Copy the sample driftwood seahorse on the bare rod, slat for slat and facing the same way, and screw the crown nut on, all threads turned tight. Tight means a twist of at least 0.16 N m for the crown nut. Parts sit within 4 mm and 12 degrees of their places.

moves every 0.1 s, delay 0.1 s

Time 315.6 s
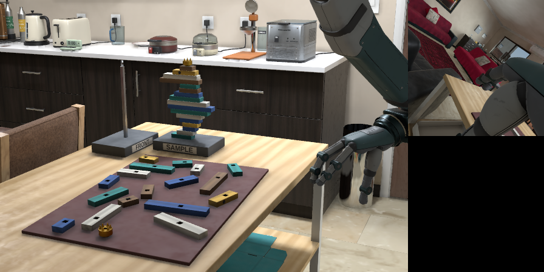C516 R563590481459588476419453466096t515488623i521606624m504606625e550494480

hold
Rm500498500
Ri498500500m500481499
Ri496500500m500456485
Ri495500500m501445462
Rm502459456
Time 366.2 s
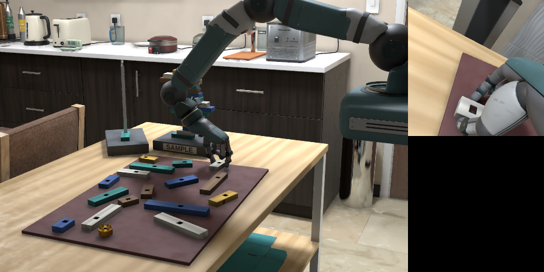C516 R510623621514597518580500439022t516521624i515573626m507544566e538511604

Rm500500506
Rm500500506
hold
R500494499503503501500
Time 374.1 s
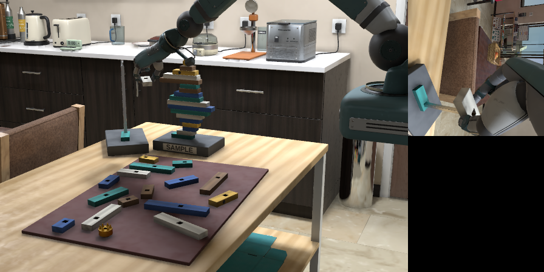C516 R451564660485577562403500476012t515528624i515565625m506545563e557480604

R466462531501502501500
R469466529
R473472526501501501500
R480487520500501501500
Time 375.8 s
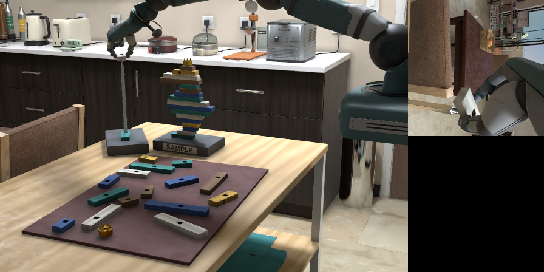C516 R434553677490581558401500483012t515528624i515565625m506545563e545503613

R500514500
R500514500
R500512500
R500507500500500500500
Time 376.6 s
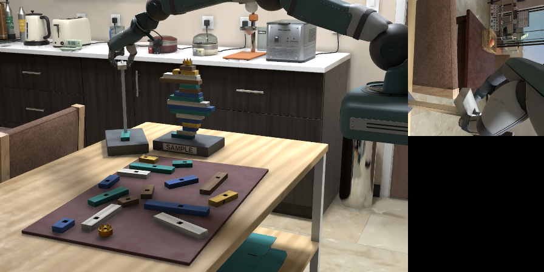C516 R434559677490580558401500483012t515528624i515565625m506545563e545504613

R500475501
R501481500
R500491500
hold
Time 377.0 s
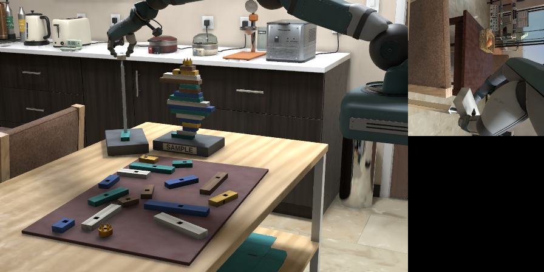C516 R434551677490581558401500483012t516528624i515565625m506545563e545503613

R500501500
Rt500519494
hold
hold
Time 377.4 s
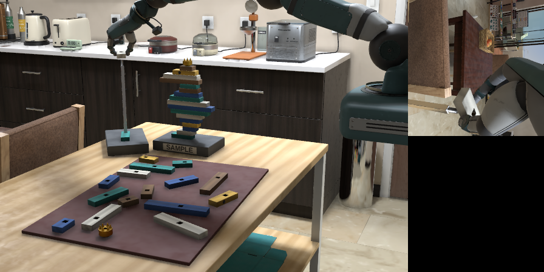C516 R434550677490581558401500483012t515528624i515565625m506545563e545503613

R500502500499501499500
R500505500498501499500
R500509501
R500512500
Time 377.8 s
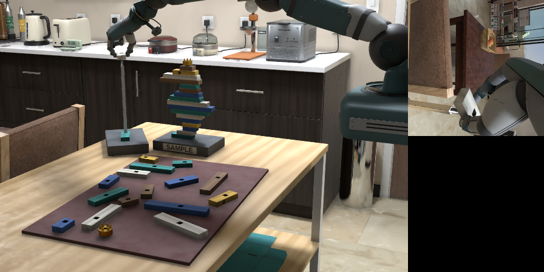C516 R434552677491582557401501484012t514528624i515565625m506545563e544505613

R500514500
R500516500
R500515501
R500512500
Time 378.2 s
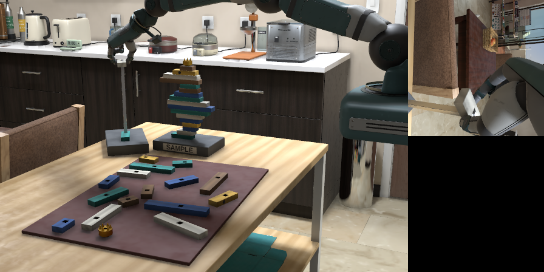C516 R434559677491582557401501484012t514528624i515565625m506545563e544506613

R500508500
Rt503519494
hold
hold
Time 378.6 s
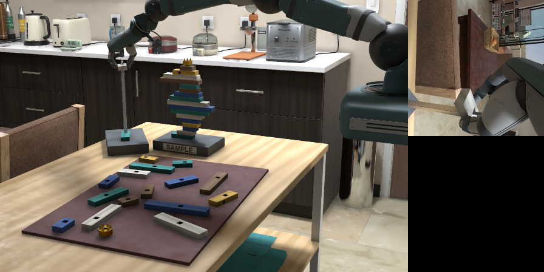C516 R434560677491582557401501484012t514527624i515564625m506545563e544506613

R500521501
R500541501
R499550501
R500548501
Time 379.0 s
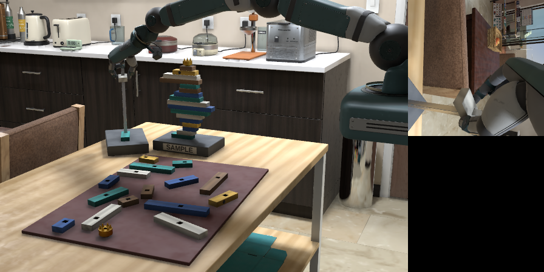C516 R434572677492582557401501484012t515527624i515564625m506545563e543509614

R500547500
R499548500
R499547500
R500546500
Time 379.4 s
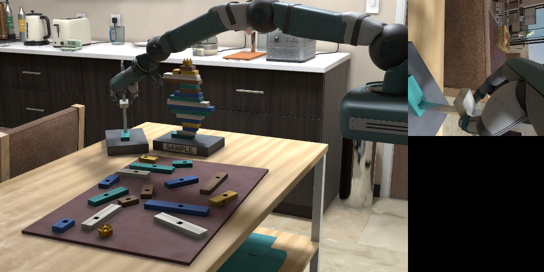C516 R434595677491582557401501484012t515527624i515564625m506545563e540522615

R500547500
R500546501
R500530500
R500513500
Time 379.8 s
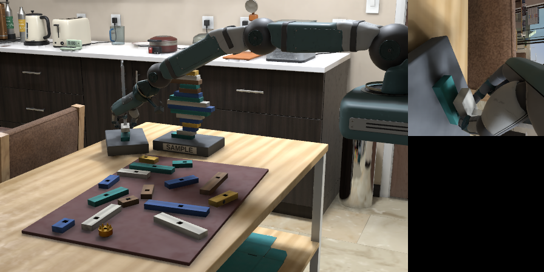C516 R434613677492582557401501484012t515527624i515564625m506545563e539535616

hold
R500502500
hold
hold
Rt501510498i502491498
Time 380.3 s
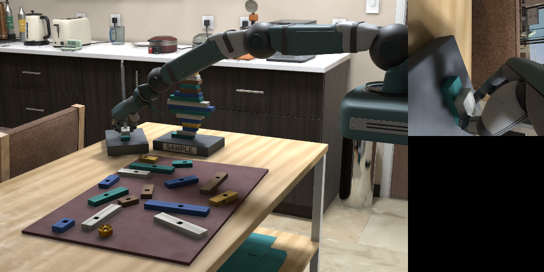C516 R434613677491582557401501484012t515527624i515564625m506545563e539536616

Rt500499500i500499500
Rt500498500i500502500
Rt500496500i500504500
Rt500494500i500508500m500500502
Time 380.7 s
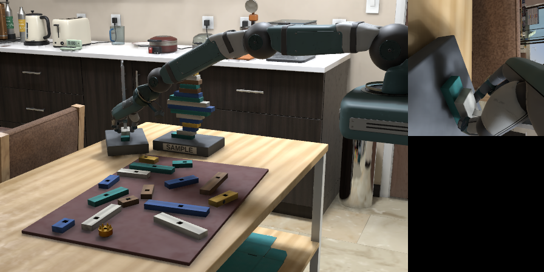C516 R434614677491582557401501484016t515524624i515566625m506545563e539536616

Rt500494500i500508500m500499506
Rt500497500i500505500m500498508
Rm500499507
Rt500501500m500500505
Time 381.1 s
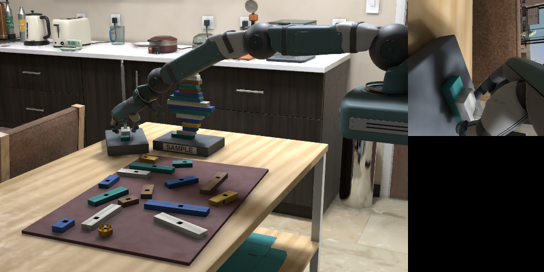C516 R434614677491582557401501484024t515519624i515574625m506543570e539536616

R500499500
R501496494m500500502
R503490483500498500500
R504483471500497500500
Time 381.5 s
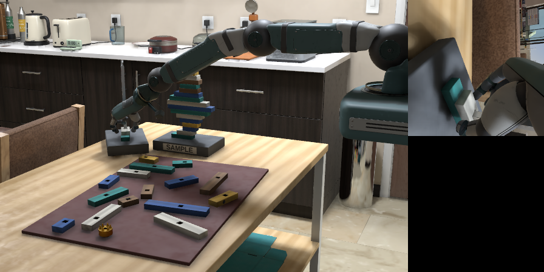C516 R434612674490582557402501482023t515520624i515574625m506543574e539530615

R505480461499496500500
R504478453498496500500
R503476447497496501500
R501475443496496501500
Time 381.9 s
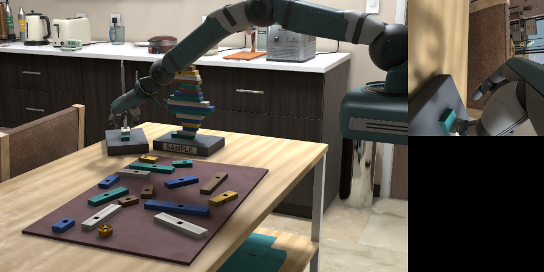C516 R436604657486582555403499477023t515520624i515574625m506543574e539514609

R499476442495496501500
R496479442494497501500
R494481441493498501500
R492483440492498501500
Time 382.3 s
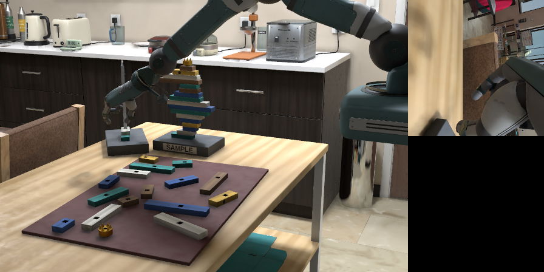C516 R435594632482586548404495472023t515520624i515574625m506543574e541499599

R490484440491499501500
R488487439489501502500
R487489439488502502500
R486493439487503501500
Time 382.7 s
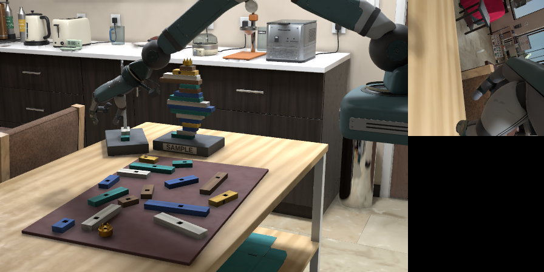C516 R431588605479591535404489473023t515520624i515574625m506543574e542493588

R485495439485504501500
R485499440484506500500
R485502440483507500500
R487506439482508500500
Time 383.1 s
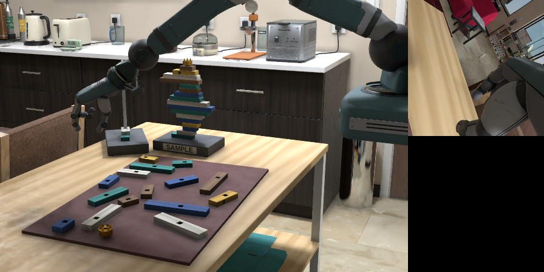C516 R425586579481597515403483483023t515520624i515574625m506543574e540495579

R489510440481510500500
R491514441479511499500
R493518442478512498500
R496524444478513497500
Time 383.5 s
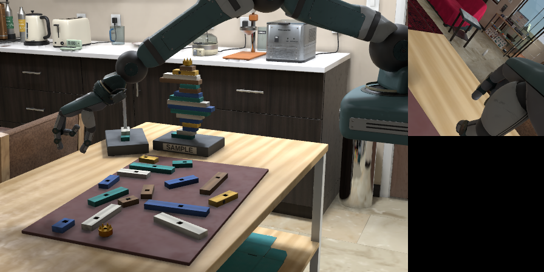C516 R420593549483597485402484507023t515520624i515574625m506543574e535505567

R501529447478514497500
R504533453479514497500
R506535461482512497500
R506534472486509497500
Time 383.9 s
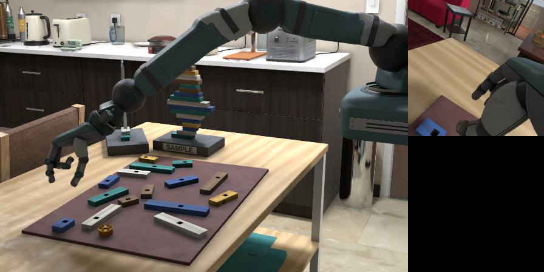C516 R421604530483591462404494528023t515520624i515574625m506543574e533514561

R505530483492506498500
R503520492496503500500
R502509497
hold
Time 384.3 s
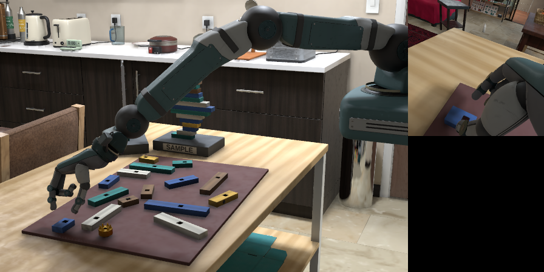C516 R423615523482586453406500535023t515520624i515574625m506543574e532523557

R501500500500500500500
hold
R500499499506494502500t500490500i500509500
R499498497517483505500
R499498495524475508500
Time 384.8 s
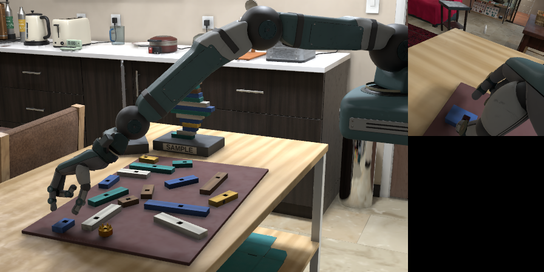C516 R423615523482588455405497532026t515518624i515576625m506543574e532523557

R500498494527473509500
R501499494527473509500
R501499494527473509500
R501500494527473510500
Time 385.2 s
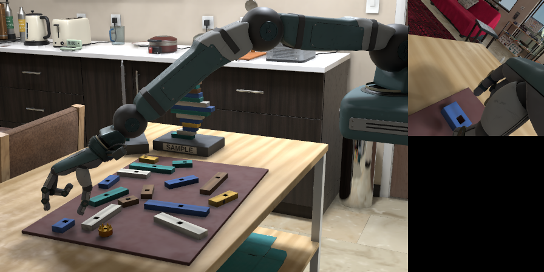C516 R423615521481598489404479483037t515510624i515583625m506543574e532524554

R502500494527474510500
R502501495527474510500
R502501495528474510500
R503502496528474510500
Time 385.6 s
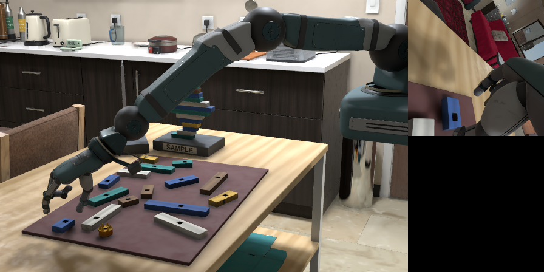C516 R423615520464591519423482439037t515510624i515583625m506543574e533523552

R504503496528475511500
R503503497521481509500
R501501499510491504500
hold
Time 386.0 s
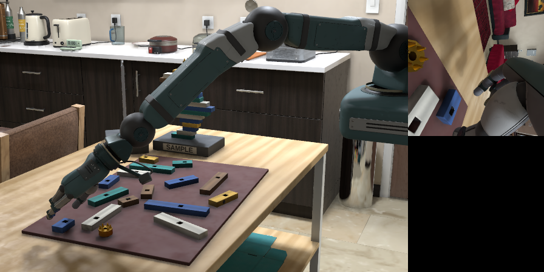C516 R423616519444576534448499415037t515510624i515583625m506543574e534523550

hold
hold
hold
R499509500
R499517500
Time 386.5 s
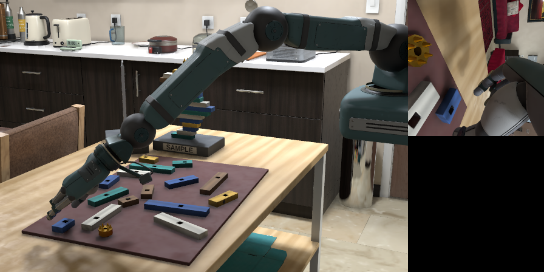C516 R423616519444575534448500415037t515510624i515583625m506543574e534523550

R500519500
R500515500
R500509500
hold
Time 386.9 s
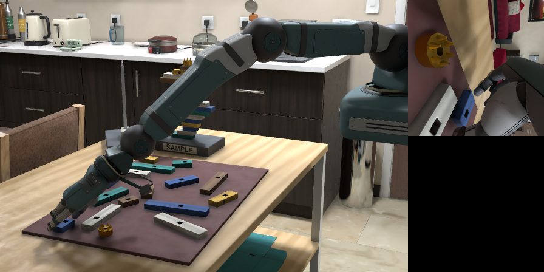C516 R423623519444576534448500415037t515510624i515583625m506543574e533529550

hold
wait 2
Rt500506500i500495500
hold
Rt500506500i500495500
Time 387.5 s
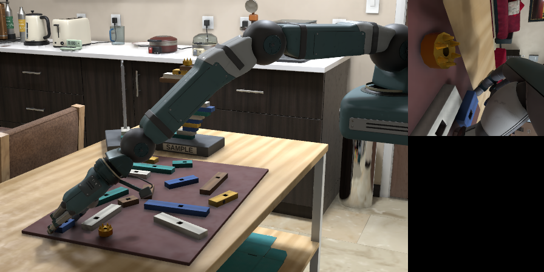C516 R423624519444576534448500415036t515511624i515582625m506543574e533530550

Ri500497500
Rt501509499i501491499m500500498
Rt500501500i500497500m499500500
Rt500505500i500494499m500500499
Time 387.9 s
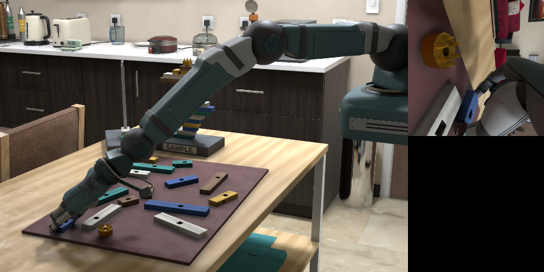C516 R423624519444576534448500415027t515518624i515576625m506544573e533530550

Rt500507499i500492499m500500497
R500500502498502498500t501506499i501494499
R498498508489513487500m500500497
R497497513480526476500t500503500i500496500m500500497
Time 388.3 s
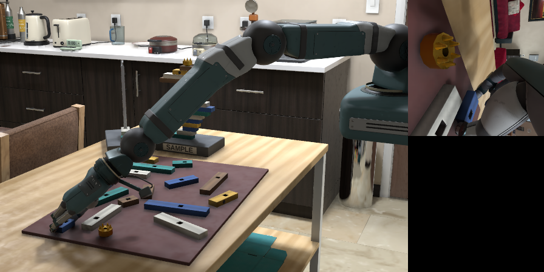C516 R423624520448579533445499417026t515518624i515575625m506544570e533531551

R497497516477532476500t500502500i500497500
R499498517478533481500i500498500m500500499
R500498519478533487500t500501500m500500501
R501499519478533491500i500499500m500500502
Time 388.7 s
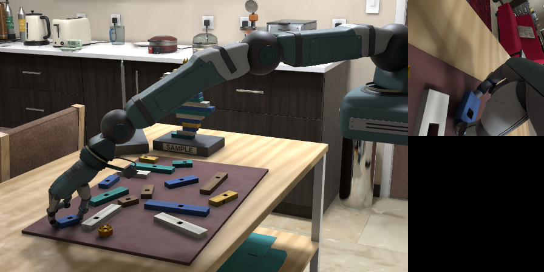C516 R423623526490598517412499452027t515517624i515575625m506544568e531537555

R501500519478533494500m500500503
R502500519478533496500t500501500
R503500520476533499500m500500502
R505501520475533502500
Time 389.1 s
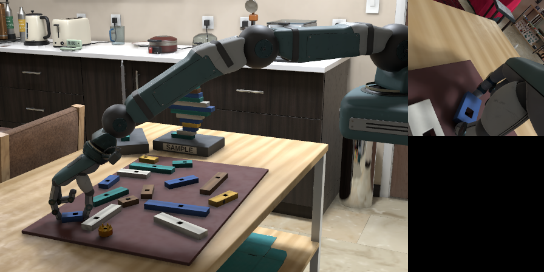C516 R424623533499599485400499501028t515517624i515576625m506543571e530529560

R506502520473533507500i500499500m500500501
R507502519472530510500m500500501
R505501512482518507500t500501500
R501501505494506502500
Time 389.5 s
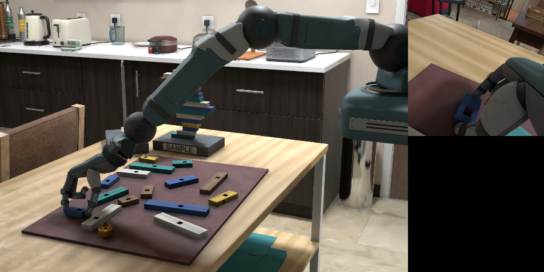C516 R426623539478587455409499542028t515517624i515576626m506543572e531522563

hold
R500500500
Ri500499500
Rt500501500i500499500
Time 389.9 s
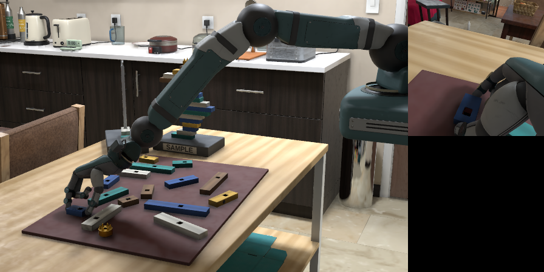C516 R426623540474584452412500547028t515517624i515576626m506543573e531522564

Rt500499500i500501500
Rt500496500i500503500
Rt500495500i500505500
Rt500497500i500505500
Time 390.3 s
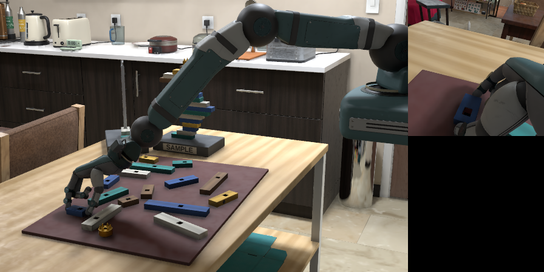C516 R426623540474584452412500547030t515515624i515577626m506543573e531522564

Rm500500501
hold
R500498500m500500501
R500490500m500500501
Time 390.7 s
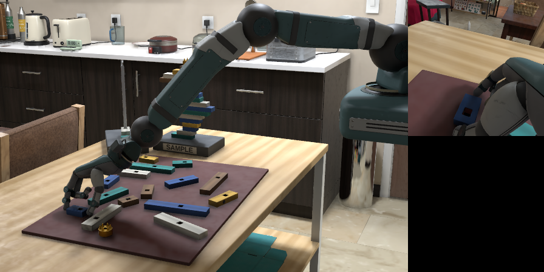C516 R426623540474584452412500547035t515512624i515582626m506543573e531522564

R500483500
R501487500
hold
hold
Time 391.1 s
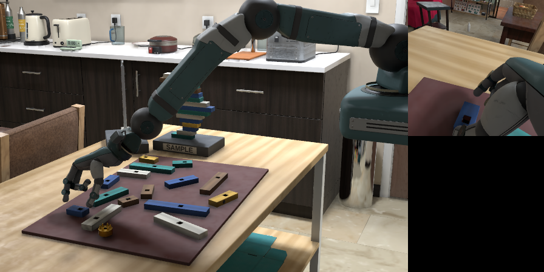C516 R426618540474584452412500547035t515512624i515582626m506543574e532518564

hold
R500484499509492501500t500505500i500495500
R500471497518483503500
R501475496524477504500t500505500i500495500
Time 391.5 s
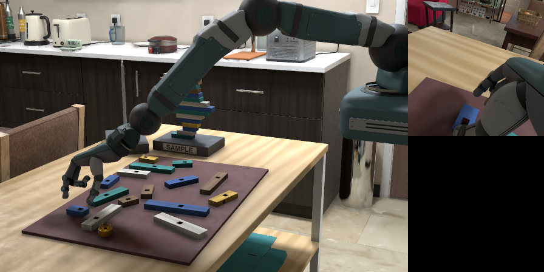C516 R426612540478589460407492535030t515516624i515578626m506543574e533513564

R502488495527474504500t500499500i500499500
R501496494528473504500t500505499i500493499m500500499
R502500494528473504500t500502500i500498500m500501500
R503503494528473504500t500505499i500494499m500500499
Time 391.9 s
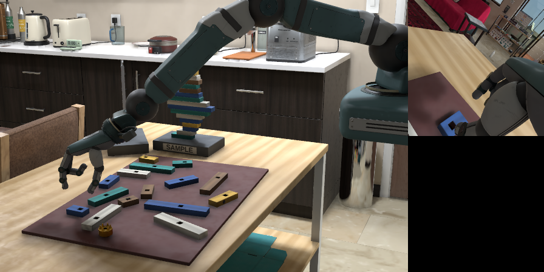C516 R427610539481598488402481496025t515518624i515574625m506543574e534511562

R503505494527473505500t500500501i500501500m500500501
R504507495527473505500
R504509495528473505500
R504511495528473505500
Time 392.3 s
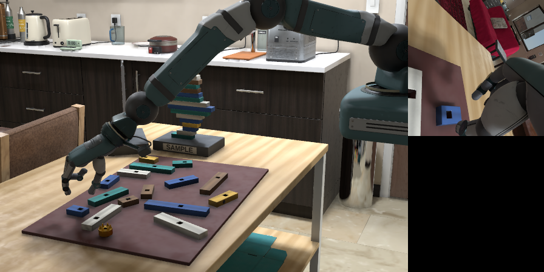C516 R428612538473594519415485450024t515519625i515574625m506543574e534512560

R505511496525475505500
R504507498516484503500
R501502500
hold
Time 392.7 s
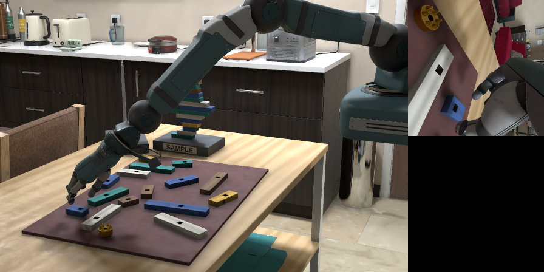C516 R429615538459583536434500425025t515519625i515574625m506543574e534514558

R500500500
hold
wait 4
R501508499i500501500
R501517499
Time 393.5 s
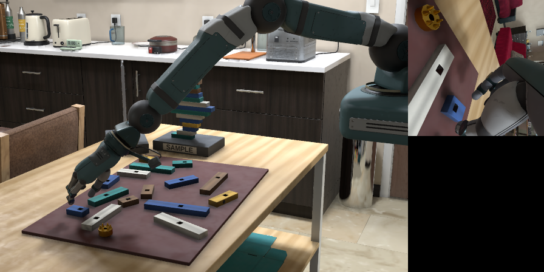C516 R429616537459584536434500425025t515519625i515574625m506543574e534514557

R500519499
R500516500
R500508500500500501500
R500503500
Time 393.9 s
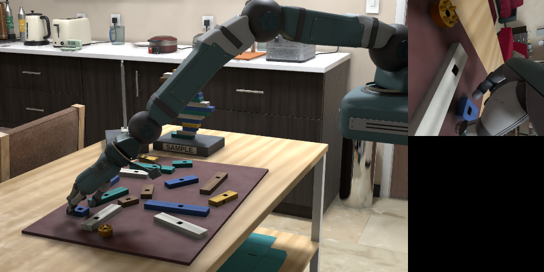C516 R429622537459584536434500425025t515519625i515575625m506543574e533519557

hold
hold
Rt500506499i500496500
hold
